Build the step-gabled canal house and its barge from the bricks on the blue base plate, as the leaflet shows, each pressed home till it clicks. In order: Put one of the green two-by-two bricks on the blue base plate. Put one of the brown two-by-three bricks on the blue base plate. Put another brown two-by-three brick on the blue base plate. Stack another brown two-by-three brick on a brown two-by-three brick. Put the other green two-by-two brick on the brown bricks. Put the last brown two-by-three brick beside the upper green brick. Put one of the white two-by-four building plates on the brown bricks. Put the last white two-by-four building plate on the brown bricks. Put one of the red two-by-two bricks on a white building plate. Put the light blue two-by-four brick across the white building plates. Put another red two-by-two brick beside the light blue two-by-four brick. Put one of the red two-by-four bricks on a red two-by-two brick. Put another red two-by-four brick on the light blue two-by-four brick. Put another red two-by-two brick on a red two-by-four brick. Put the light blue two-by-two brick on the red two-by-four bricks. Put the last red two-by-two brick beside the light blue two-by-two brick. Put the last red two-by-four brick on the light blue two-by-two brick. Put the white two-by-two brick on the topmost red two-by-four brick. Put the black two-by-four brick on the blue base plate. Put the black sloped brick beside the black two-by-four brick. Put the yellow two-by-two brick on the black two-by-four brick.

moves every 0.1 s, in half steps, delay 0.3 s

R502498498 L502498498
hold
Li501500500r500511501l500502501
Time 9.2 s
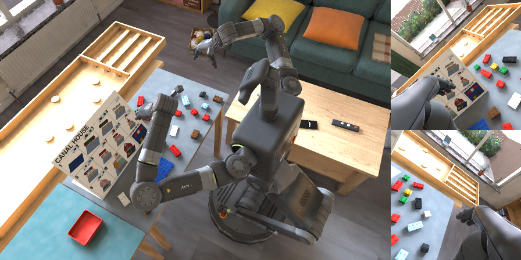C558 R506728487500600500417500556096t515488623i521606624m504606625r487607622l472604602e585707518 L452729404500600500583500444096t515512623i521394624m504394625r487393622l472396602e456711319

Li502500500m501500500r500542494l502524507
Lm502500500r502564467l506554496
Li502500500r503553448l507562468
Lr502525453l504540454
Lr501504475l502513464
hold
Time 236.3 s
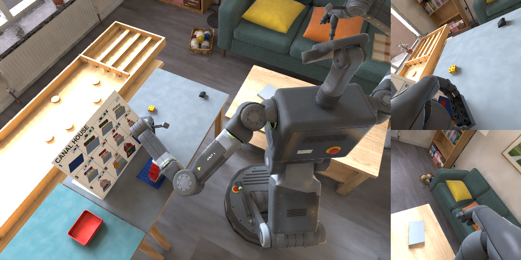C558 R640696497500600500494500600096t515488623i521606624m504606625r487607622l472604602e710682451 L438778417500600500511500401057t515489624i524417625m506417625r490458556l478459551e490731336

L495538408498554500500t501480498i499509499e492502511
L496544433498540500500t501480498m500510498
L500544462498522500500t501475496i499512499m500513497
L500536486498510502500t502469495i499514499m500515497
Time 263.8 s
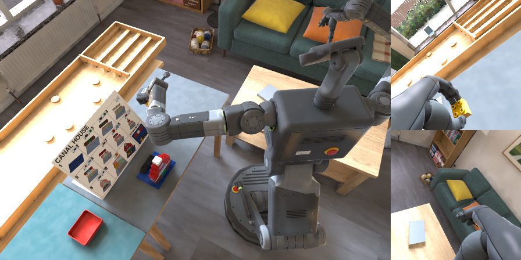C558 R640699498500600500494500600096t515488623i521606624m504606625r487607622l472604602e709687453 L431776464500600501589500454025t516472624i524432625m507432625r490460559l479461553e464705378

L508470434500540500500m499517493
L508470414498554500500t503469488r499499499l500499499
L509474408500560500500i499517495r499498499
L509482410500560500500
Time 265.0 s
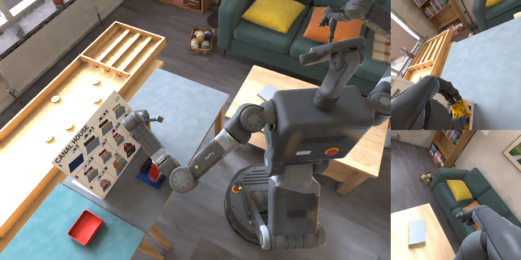C558 R640699498500600500494500600096t515488623i521606624m504606625r487607622l472604602e709687453 L435766418500600501507501400025t515472624i524432625m506432625r490457556l478458551e486733340

L510554415498552498500t503469487i498516495e510520503
L510566433498540498500
L506564460498524500500
L504552484498512500500
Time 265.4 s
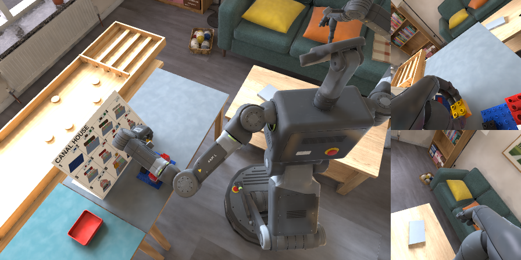C558 R640699497500600500494500600096t515488623i521606624m504606625r487607622l472604602e709687453 L436772399499600501466501406025t515472624i524432625m506432625r490457556l478458551e489734337

L503534496
L502518500
L502506502
hold
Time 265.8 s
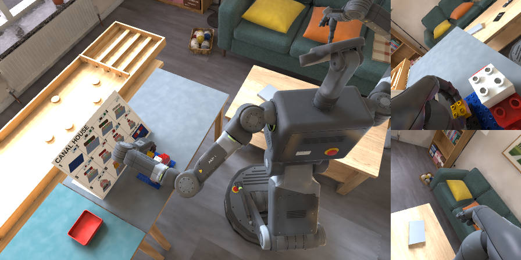C558 R640699497500600500494500600096t515488623i521606624m504606625r487607622l472604602e709687453 L437785392500600501452501412025t515472624i524432625m506432625r490457556l478458551e490737338

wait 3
L499498504
hold
hold
L502498502
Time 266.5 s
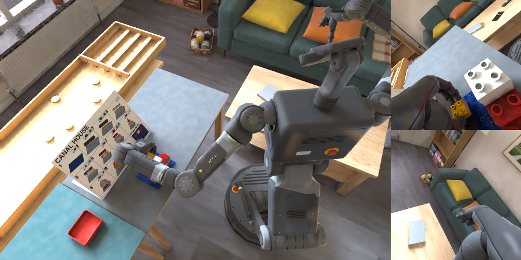C558 R640699497500600500494500600096t515488623i521606624m504606625r487607622l472604602e709687453 L437786392500600501452501412025t515472624i524432625m506432625r490457556l478458551e490738339

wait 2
L502500502500502500500
L504502501500506500500t503468487i497517494
L504504501
L502506500
L502506502
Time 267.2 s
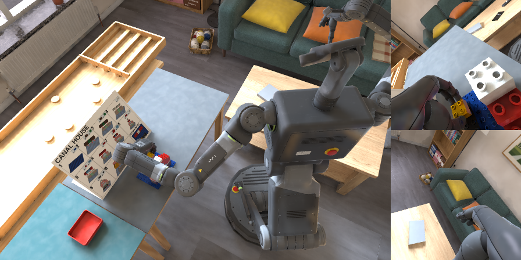C558 R640699497500600500494500600096t515488623i521606624m504606625r487607622l472604602e709687453 L437787392501600501452501413025t515472624i524432625m506432625r490457556l478458551e490738339

L502506502t504467486i499518494m500517492
hold
hold
L500498500t504466486m499518493
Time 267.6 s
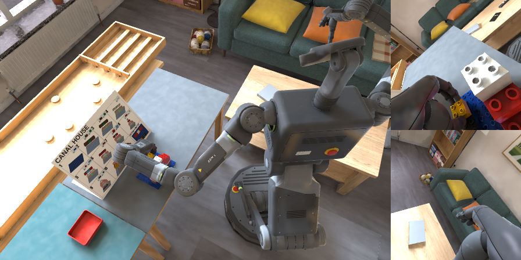C558 R640699497500600500494500600096t515488623i521606624m504606625r487607622l472604602e709687453 L437788392501600501450501414025t515472624i522432625m506432625r490457556l478458551e490738340

L502494500
L502492500500502500500
L502494500m498517493
L502498500500502500500
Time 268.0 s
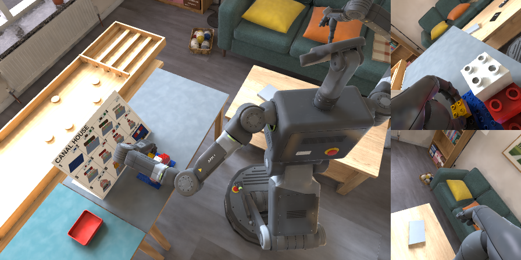C558 R640699497500600500494500600096t515488623i521606624m504606625r487607622l472604602e709687453 L437788392501600501450501414025t515472624i524432625m507432625r490457556l478458551e490738340

L502502500t503467487
L502504502
L502504502
L502504502
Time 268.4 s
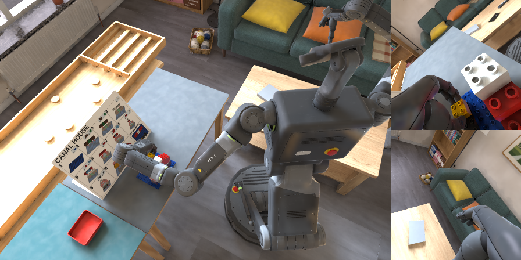C558 R640699497500600500494500600096t515488623i521606624m504606625r487607622l472604602e709687453 L437788392501600501449501414025t515472624i523432625m506432625r490457556l478458551e490738340

hold
hold
L502508502
L502514502
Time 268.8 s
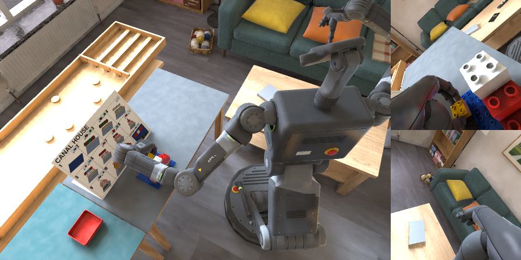C558 R640699497500600500494500600096t515488623i521606624m504606625r487607622l472604602e709687453 L437789392501600501449501414025t515473624i523432625m506433625r490457556l478458551e490738340

L502520502
L502522502
Lt504465486i498516496
Lt504464485
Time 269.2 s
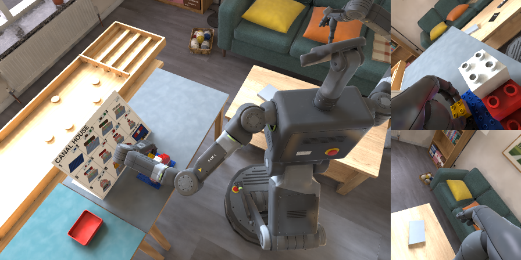C558 R640699497500600500494500600096t515488623i521606624m504606625r487607622l472604602e709687453 L437789392501600501449501414025t515473624i523432625m506433625r490457556l478458551e490738340

L500512500
L500504500
hold
L502504502
Lt504466486i499516495
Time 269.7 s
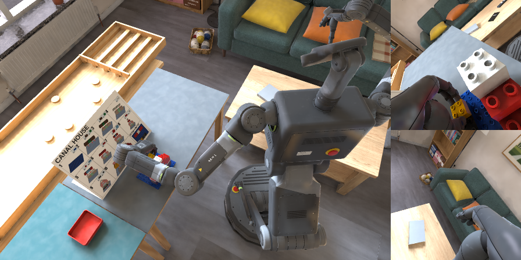C558 R640699497500600500494500600096t515488623i521606624m504606625r487607622l472604602e709687453 L437790392500600501448501414025t515473624i523432625m506433624r490457556l478458551e489738340

hold
Lt503474491i499512497m500512496
L502502502t501491498i499504499m500504499
L502500502t500501500i499499500m500499500
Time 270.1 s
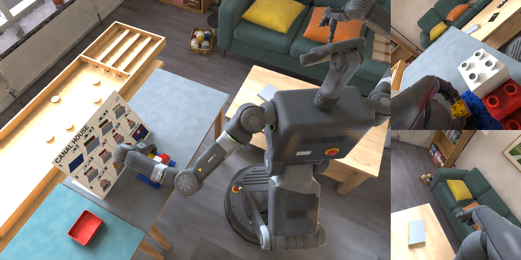C558 R640699497500600500494500600096t515488623i521606624m504606625r487607622l472604602e709687453 L437789392501600501448501414026t515473624i523432625m506433625r490457556l478458551e490738340

Li500499500m500499500
L502498502t500501500i500498500m500498500
L500480500t500501500i500498500m500498500
L500458500t500506500i500494500m500494500r500501501l500501501
L497432495500496500500t500512500i500489500m500489500r500501502
L490416486500492500500t500510500i500492500m500492500r500502506l501502505
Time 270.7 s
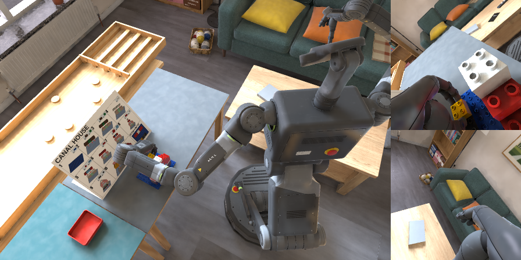C558 R640699497500600500494500600096t515488623i521606624m504606625r487607622l472604602e709687453 L437789392501600501449501414030t515476624i523430625m506431625r490457556l478458551e490738340

L478408473500484500500t500506500r500501504l501501504
L466408459498474500500t500501500
L452422442498462500500i501500500r500502503l501501503e495462481
L441438433500454500500r500502503e495462481
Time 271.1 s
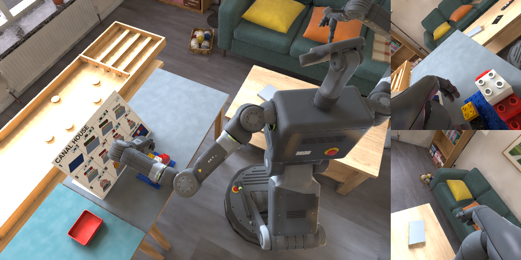C558 R640699497500600500494500600096t515488623i521606624m504606625r487607622l472604602e709687453 L435775390501600501452501412050t515486624i523420625m506421625r490459560l478460554e489735338

L438458428500454502500r500501503l501501503e496472487
L443474433498460502500r500500502l500500502e491492505
L453488447498470500500e490496511
L467496461498480500500r500499502e491494509
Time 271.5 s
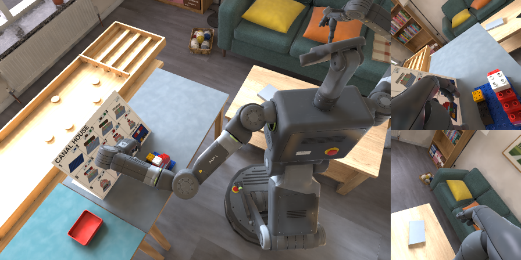C558 R640699497500600500494500600096t515488623i521606624m504606625r487607622l472604602e709687453 L425760377501600501478501402050t515486624i524420625m506421625r490461563l479461557e488727334

L481498479498488502500e496492501
Ll500500501
L502498500
hold
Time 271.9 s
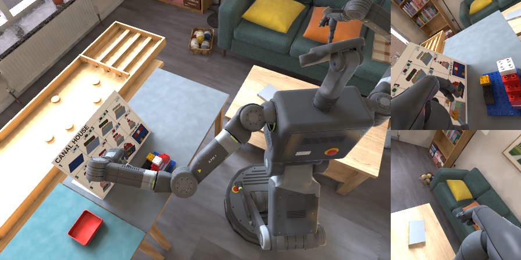C558 R640699497500600500494500600096t515488623i521606624m504606625r487607622l472604602e709688453 L416758366501600501497501400050t515486624i524420625m506421625r490460565l479461559e486725335

hold
hold
hold
hold
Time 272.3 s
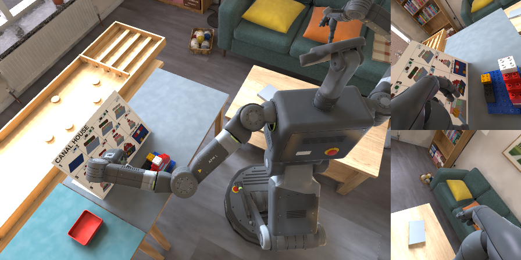C558 R640699497500600500494500600096t515488623i521606624m504606625r487607622l472604602e709687453 L415758366500600500498500400050t515486624i524420625m506421625r490460566l478461560e486725335

hold
hold
hold
hold
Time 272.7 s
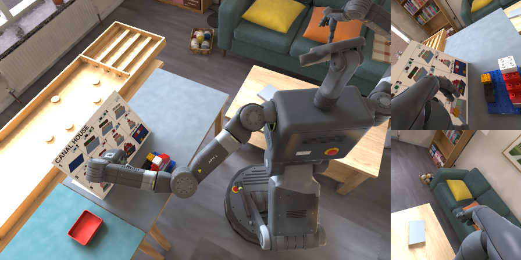C558 R640699497500600500494500600096t515488623i521606624m504606625r487607622l472604602e709687453 L415758366500600500498500400050t515486624i524420625m506421625r490460566l478461560e486725335

hold
hold
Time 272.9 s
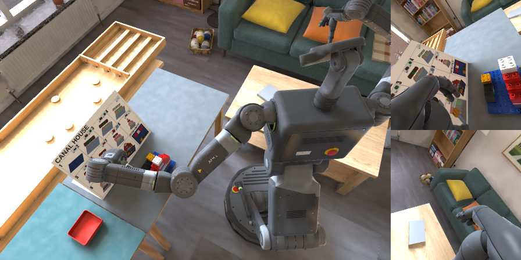C558 R640699497500600500494500600096t515488623i521606624m504606625r487607622l472604602e709687453 L415758366500600500498500400050t515486624i524420625m506421625r490460566l478461560e486725335

hold
hold
L502498502
done
